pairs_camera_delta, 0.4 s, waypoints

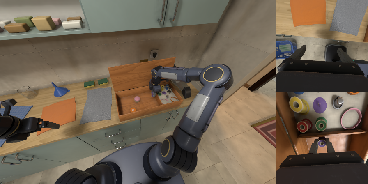R 129 15 775, 0 66 75, 27 72 -63, 26. L -444 177 425, -7 46 89, 96 -22 19, 110. Base. Head -16 49. Camera 657, 0 -66 -75

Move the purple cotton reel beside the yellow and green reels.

R: position x=+17 y=-46 z=-44 rotation rx=-0.1 ry=+0.0 rz=+0.0 grip=-4 | L: position x=+0 y=+0 z=+0
